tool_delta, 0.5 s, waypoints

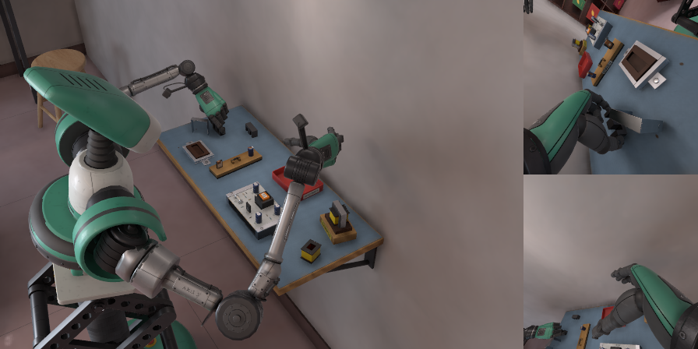R 106 868 1173, -33 39 86, 94 2 35, 96, tips 15 -12 123, 21 106 124, 4 106 125, -13 107 122, -28 104 102. L -168 1180 1664, 26 95 18, -54 -1 84, 33, tips 16 -14 125, 15 -81 125, 6 -44 69, -10 -41 62, -22 -40 56. Base. Camera 1205, -1 64 77, 100 1 0

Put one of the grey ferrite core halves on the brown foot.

R500500500 L496499487500500500484t501479497i502521497m500500497r500500497l500499498 B500500500
